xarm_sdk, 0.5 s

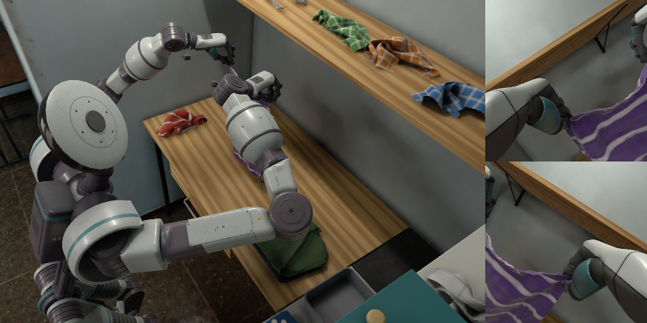R 763 61 1341, 49 8 -87, 86 13 50, 0, tips 21 51 152, 29 68 154, 6 67 154. L 762 347 1344, 50 -9 -86, -85 17 -51, 0, tips 18 -54 153, 30 -65 156, 6 -64 156. Base. Camera 16 -878 2212, 40 58 -71, 84 -54 2
right.set_servo_cartesian([763.0, 61.2, 1341.2, 150.1, -0.2, 98.6])
right.set_gripper_position(0)
right.move_thumb(20.5, 50.8, 151.8)
right.move_index(29.2, 67.5, 154.1)
right.move_middle(6.0, 67.2, 153.6)
left.set_servo_cartesian([761.7, 346.7, 1344.0, -149.6, 0.7, -100.9])
left.set_gripper_position(0)
left.move_thumb(17.8, -53.6, 152.9)
left.move_index(29.7, -65.3, 155.7)
left.move_middle(6.5, -64.0, 155.8)
base.move(0.0, 0.0, 0.0)

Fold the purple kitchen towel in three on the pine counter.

right.set_servo_cartesian([762.9, 61.6, 1341.4, 150.1, -0.2, 98.6])
right.move_thumb(25.2, 77.3, 140.0)
right.move_index(28.9, 49.5, 146.1)
right.move_middle(6.5, 59.6, 150.1)
left.set_servo_cartesian([761.9, 347.2, 1343.7, -149.5, 0.6, -101.0])
left.move_thumb(25.7, -84.3, 138.9)
left.move_index(28.3, -40.7, 145.0)
left.move_middle(7.0, -51.4, 149.2)
base.move(-0.1, 0.0, 0.0)
